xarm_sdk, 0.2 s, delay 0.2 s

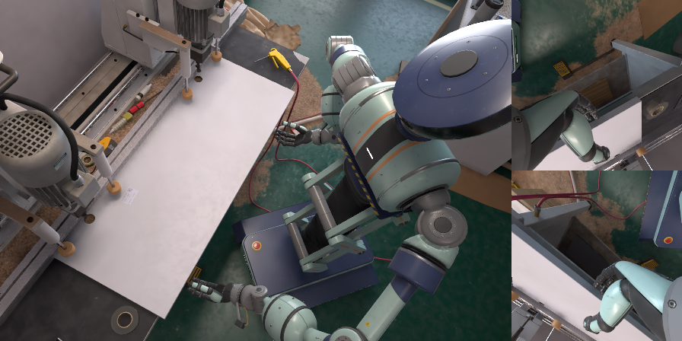R 129 -383 41, 79 -60 13, 11 -7 -99, 54, tips 15 14 124, 24 86 126, 4 80 126, -13 81 121. L 617 106 41, 80 -58 13, -10 7 99, 58, tips 15 -13 124, 21 -81 125, 3 -92 127, -14 -86 122. Camera 642 314 1238, -26 -40 -88, -94 32 13
right.set_servo_cartesian([129.2, -383.1, 40.8, -82.7, 0.5, -127.0])
right.set_gripper_position(480)
right.move_thumb(15.3, 13.8, 124.3)
right.move_index(24.1, 85.7, 126.2)
right.move_middle(4.1, 80.3, 125.5)
right.move_ring(-12.6, 80.6, 121.4)
left.set_servo_cartesian([616.8, 105.8, 40.6, 82.8, -0.1, 54.0])
left.set_gripper_position(517)
left.move_thumb(14.5, -12.9, 124.4)
left.move_index(21.1, -80.8, 125.1)
left.move_middle(3.3, -91.7, 127.3)
left.move_ring(-13.6, -85.7, 122.3)

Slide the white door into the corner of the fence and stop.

right.set_servo_cartesian([87.4, -341.0, 46.1, -82.3, 0.4, -127.0])
right.set_gripper_position(457)
right.move_thumb(15.3, 13.7, 124.3)
right.move_index(21.5, 81.1, 125.2)
right.move_middle(4.0, 80.6, 125.5)
right.move_ring(-12.6, 80.4, 121.3)
left.set_servo_cartesian([575.5, 147.3, 46.0, 82.2, -0.1, 54.2])
left.set_gripper_position(476)
left.move_thumb(14.5, -12.8, 124.4)
left.move_index(21.1, -81.5, 125.1)
left.move_middle(4.3, -81.8, 125.2)
left.move_ring(-12.5, -82.4, 121.5)
